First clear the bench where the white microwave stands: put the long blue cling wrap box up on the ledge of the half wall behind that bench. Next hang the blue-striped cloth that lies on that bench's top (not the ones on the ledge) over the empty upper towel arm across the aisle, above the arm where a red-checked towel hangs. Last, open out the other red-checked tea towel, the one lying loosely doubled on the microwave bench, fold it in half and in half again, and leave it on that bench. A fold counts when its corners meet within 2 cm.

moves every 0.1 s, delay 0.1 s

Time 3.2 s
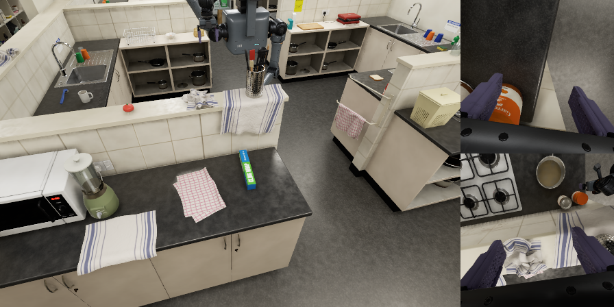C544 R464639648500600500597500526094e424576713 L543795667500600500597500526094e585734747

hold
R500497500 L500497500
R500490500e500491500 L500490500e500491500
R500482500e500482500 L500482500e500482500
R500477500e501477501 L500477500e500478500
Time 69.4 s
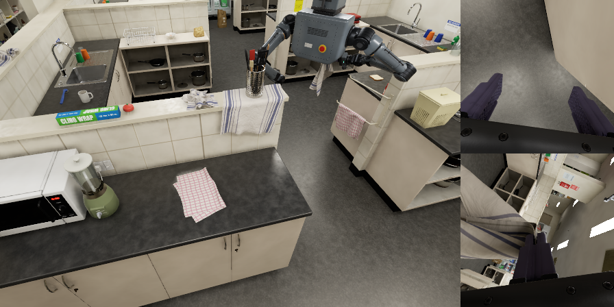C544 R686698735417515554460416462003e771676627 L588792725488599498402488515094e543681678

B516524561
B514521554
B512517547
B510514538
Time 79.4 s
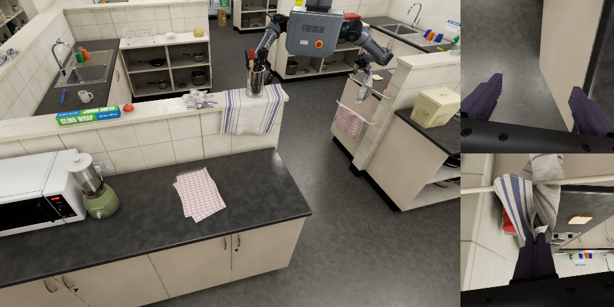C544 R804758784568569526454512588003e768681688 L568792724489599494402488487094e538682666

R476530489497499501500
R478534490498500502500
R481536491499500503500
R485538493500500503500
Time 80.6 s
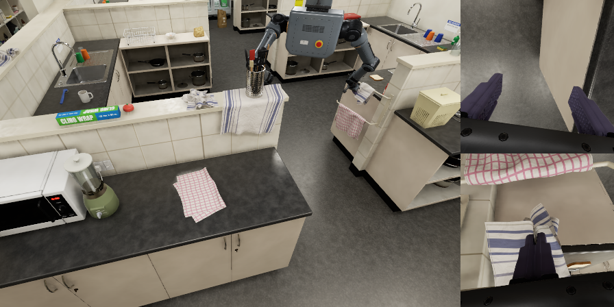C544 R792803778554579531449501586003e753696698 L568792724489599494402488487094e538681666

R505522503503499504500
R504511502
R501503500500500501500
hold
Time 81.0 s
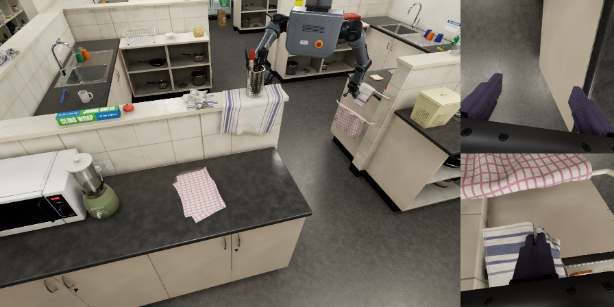C544 R794813780548580535448494585003e745700706 L568792724489599494402488487094e538681666

hold
R500500500500500500540
R500500500500500500540
R500500500500500500540
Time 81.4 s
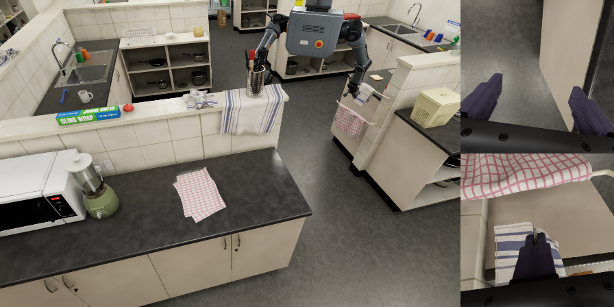C544 R794813779548580535448494585003e745700706 L568792724489599494402488487094e538681666

R500500500500500500540
R500500500500500500540
R500500500500500500540
R500500500500500500531
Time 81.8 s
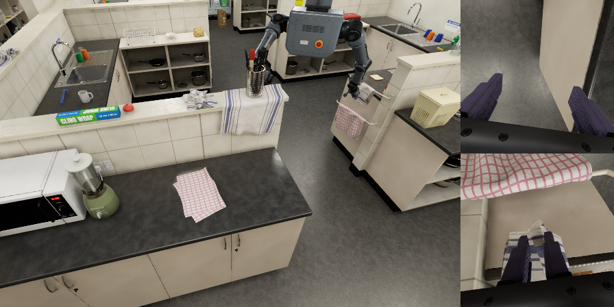C544 R794813779548580535448494585036e745700706 L568792724489599494402488487094e538681666

hold
hold
hold
hold
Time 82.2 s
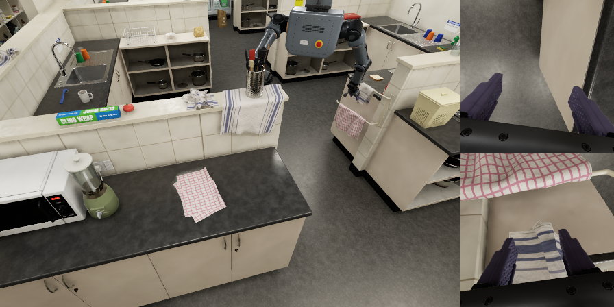C544 R794813779548580535448494585060e745700706 L568792724489599494402488487094e538681666

hold
hold
R486493493498498501500
R472485486496497501500e526489465
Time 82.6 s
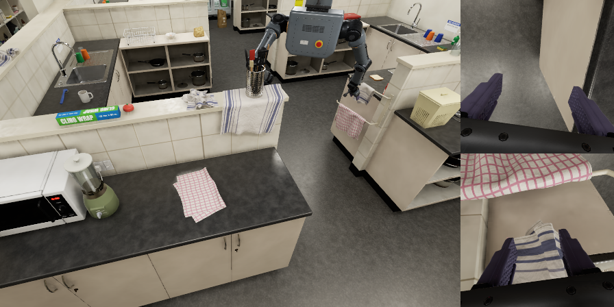C544 R794813779548580535448494585060e748699702 L568792724489599494402488487094e538681666

R463480480495496501500e527485463
R457478480495494502500
R454478478495493502500
R455477477495493502500
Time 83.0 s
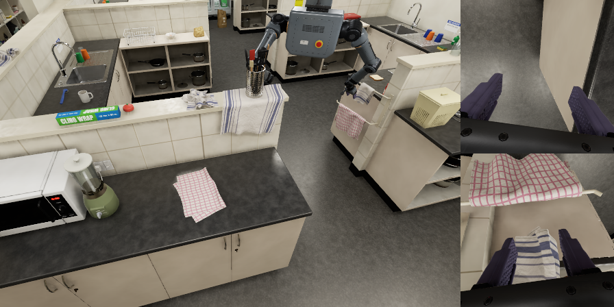C544 R777804770544584533442499581060e758693687 L568792724489599494402488487094e538681666

R455477477495492503500
R456477477495491503500
R457476476496490502500e512484483
R457476476496490502500e512483485
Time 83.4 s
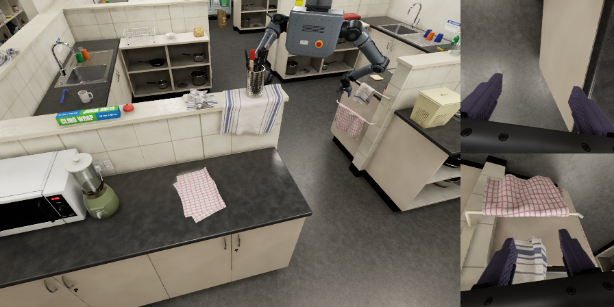C544 R757793760537588532432502573060e764686677 L568792724489599494402488487094e538681666

R457476474496489503500e510484486
R457477474497488503500
R458477473497488503500
R458476474497488503500
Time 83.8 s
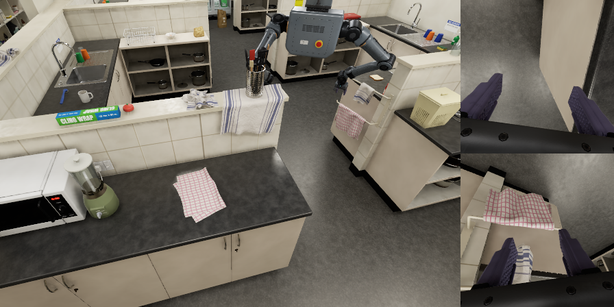C544 R739782748528590533420503560060e768679671 L568792724489599494402488487094e538681666

R458476474497487503500
R459476474497487503500
R461477474497488503500
R464479477498489503500
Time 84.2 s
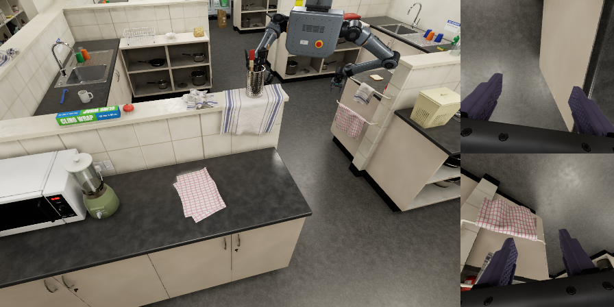C544 R720771736518593533410502544060e770674667 L568792724489599494402488487094e538681666

R471483481498492502500
R479488486499494501500e501498500
R489494493e502498502
hold
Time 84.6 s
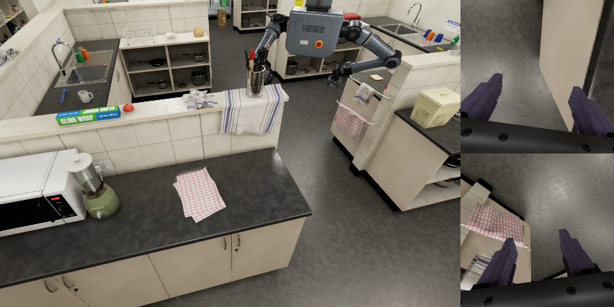C544 R709765728511594532406500533060e771673666 L568792724489599494402488487094e538681666

hold
hold
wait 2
R499501500
hold
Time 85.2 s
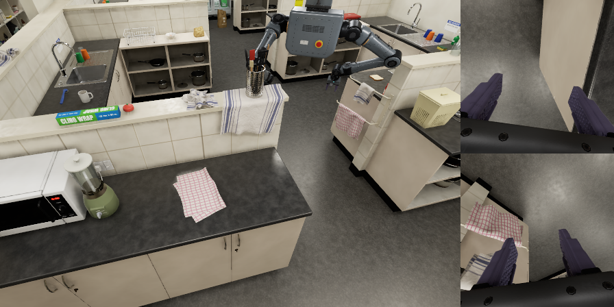C544 R709765728512594533406500533060e771673666 L568792724489599494402488487094e538681666

hold
hold
Re499501496
Re495504488
Re491507483
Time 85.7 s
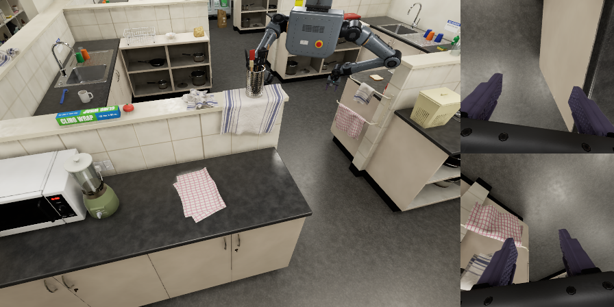C544 R709765728512594533406500533060e770674664 L568792724489599494402488487094e538681666

Re490508481
R500500501e489508481
Re487508480
Re486508479
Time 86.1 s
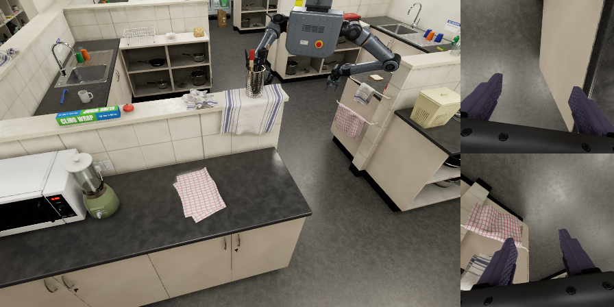C544 R709765728511594532406500533060e766677658 L568792724489599494402488487094e538682666

R500500500500500500500e484509479
Re482509478
Re480510477
Re477510477
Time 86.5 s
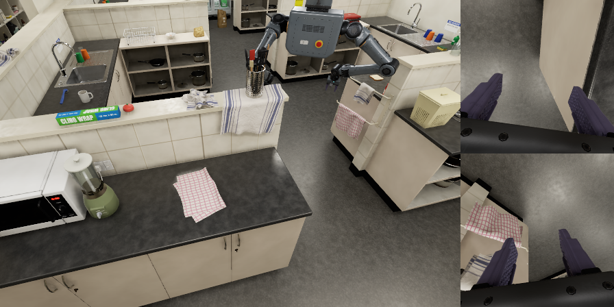C544 R708765728511594532406500533060e757682645 L568792724489599494402488487094e538681666

Re474510477
Re471511477
Re468511478
Re466511479
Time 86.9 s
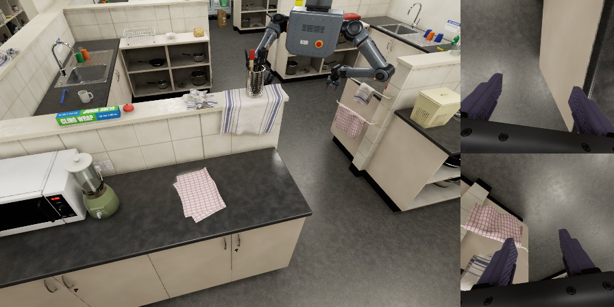C544 R709765728511594532406500533060e744687635 L568792724489599494402488487094e538681666

R500500501e463510480
Re460510482
R500500501500500500500e458509484
Re455509487
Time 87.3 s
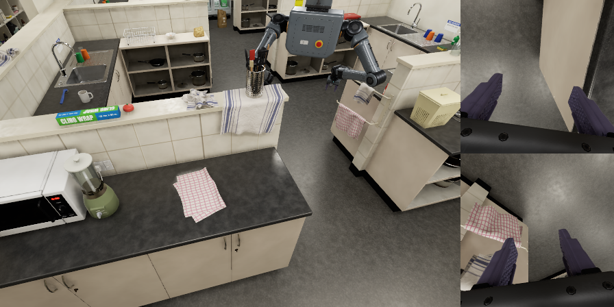C544 R708765729511594532406500533060e726691626 L568792724489599494402488487094e538681666

Re453507489
Re452506492
Re451505496
Re450504499
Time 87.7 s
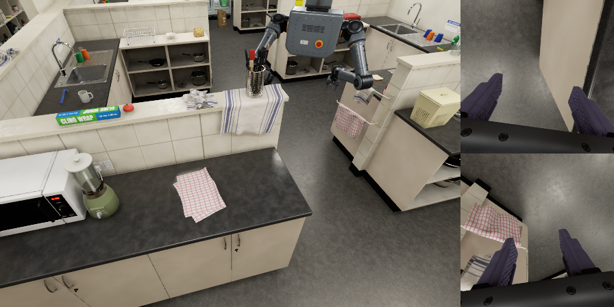C544 R708765729511594532406500533060e704694623 L568792724489599494402488487094e538681666

Re458503501
hold
hold
hold
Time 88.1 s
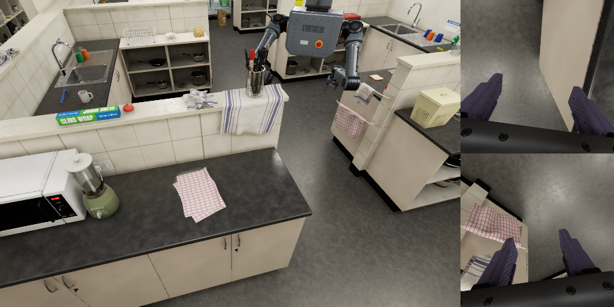C544 R708765729511594532406500533060e693695623 L568792724489599494402488487094e538682666

hold
R500500500
R496502498499497500500 L501500501500498500496
R487505494498492499500 L503499503501495500500
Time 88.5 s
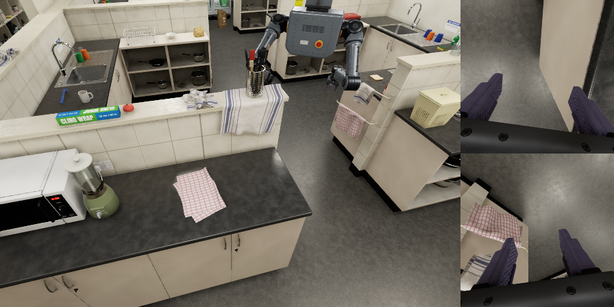C544 R708765728511594532405500531060e694695623 L568792724489599494402488485094e538682666

R479508490497487499497 L504499505501492499491
R474510488496484499500 L505499505501490499500
R472510487495483499500 L506498506501489499495
R471510487495483498500 L506498507501488499500
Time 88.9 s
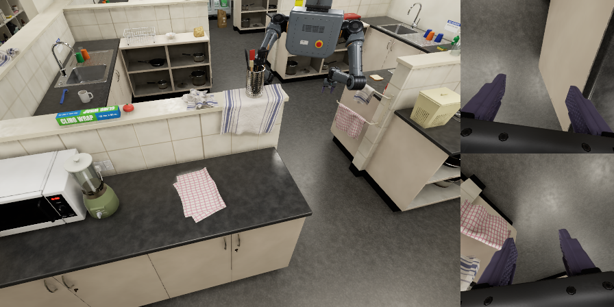C544 R697769723506596528400503509060e702693622 L570792727491599494405490471080e545684663

R471511487495483498500 L506499506501488499495
R472511487495483499497e512505506 L506499506502489499500
R471511487495483499495e508506507 L505498507502489499494
R471511487496483499500 L505498507501489499500
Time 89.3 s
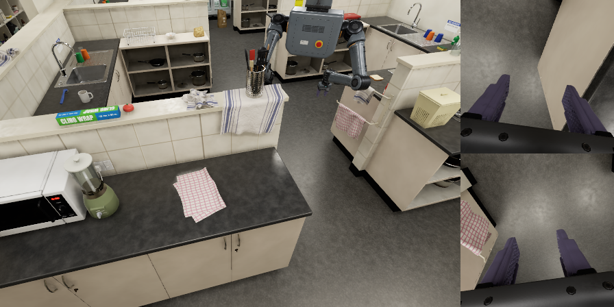C544 R686773718502597523401506486052e708695624 L573791729493600495410492457070e551685661

R472510487496483498500 L506498507501489499495
R473510487495483498500 L506499506501489499500
R472511487495482499496 L505499506502488499495
R472511487495483499500 L506498507502488499500
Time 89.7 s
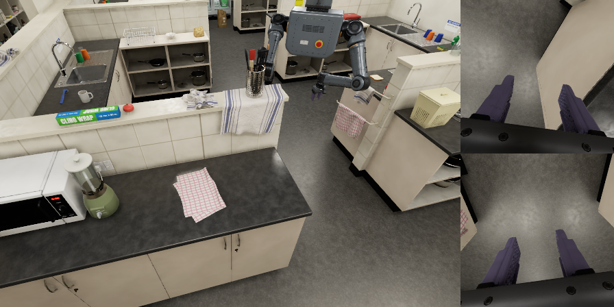C544 R672779711499599516410506456048e712700631 L575790733496600496421494440059e561688659

R472510486495483499500 L506498506501489499495
R471510488495483499500 L506498507501489499500
R472511487495483498497 L506499506501489499495
R472511486495483498500 L505499507502489499500
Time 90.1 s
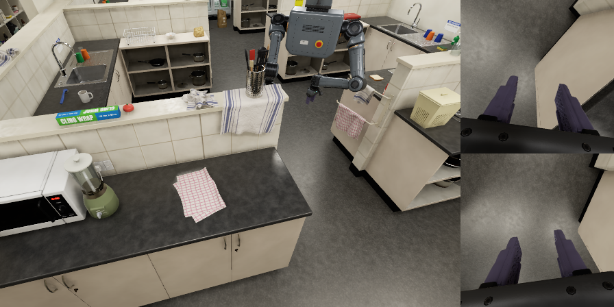C544 R662783706498600509423505437045e711704636 L578790735498600497431496428049e567689659

R473510487495483499500 L505498507502489499495
R475509488496484499500 L505498506501490499500
R479508490497486499497 L505499505501491499500e506502501
R483506492497490499500 L503499504501493499500e499502502
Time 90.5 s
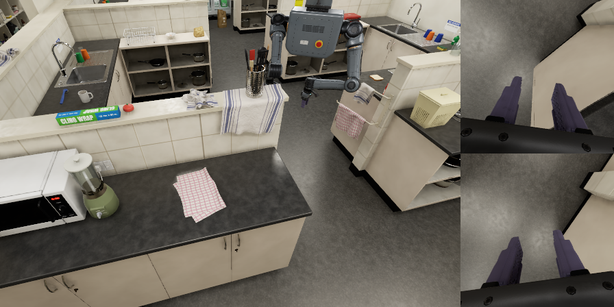C544 R650787700499600503441502419042e708709645 L580789738500600499443499418044e574690659

R489504495498494500500 L502499503500496500500e498501501
R496501498499497500500 L501500502500498500500e500501501
L502501500500500500497
L499500500500500500497
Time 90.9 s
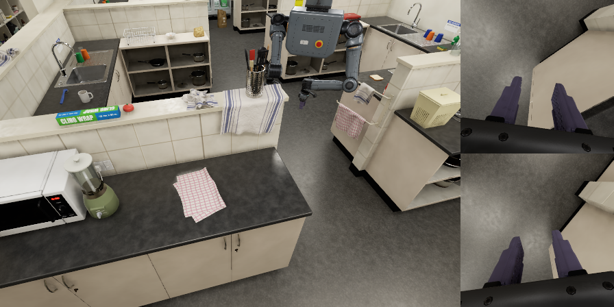C544 R647789698500600500448500415042e706711648 L581789739500600500448500415044e573691660

L499499500500500500497
hold
hold
hold
hold
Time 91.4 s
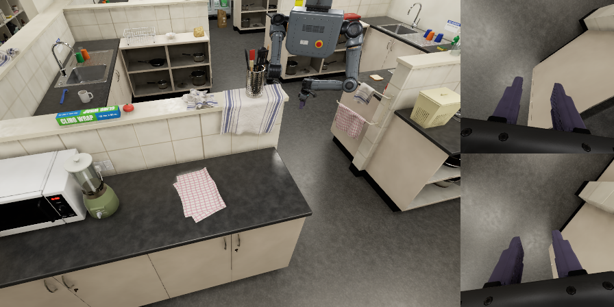C544 R647789698500600500448500415042e706711648 L581789739500600500448500415041e573691660

Le491500501
hold
hold
hold
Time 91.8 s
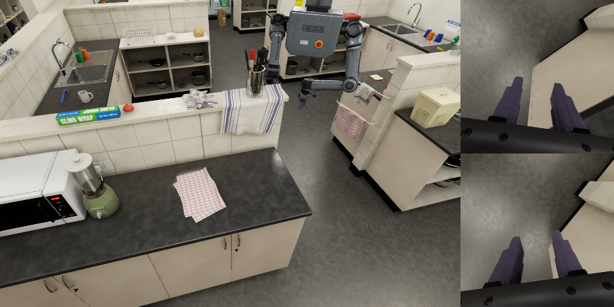C544 R646789698500600500448500415042e706711648 L580789739500600500448500415041e571691660

hold
hold
B500499498
B499496492
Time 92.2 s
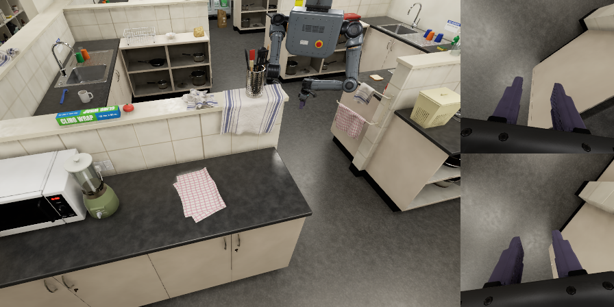C544 R647789698500600500448500415042e706711648 L581789739500600500447500415041e571691660

B498493482
L501501499 B497488471
B496484462
B495481454
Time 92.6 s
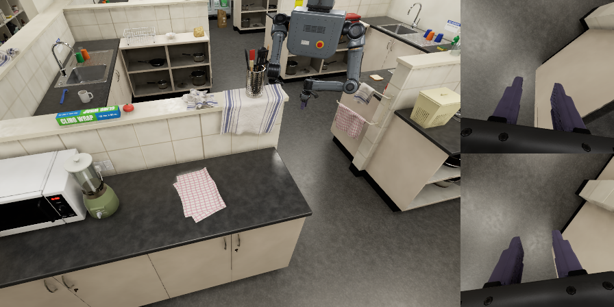C544 R651789695500600500441500419042e706711640 L589789740500600500441500419041e573691663

B494478445
B493475438
B492472433
B491470428
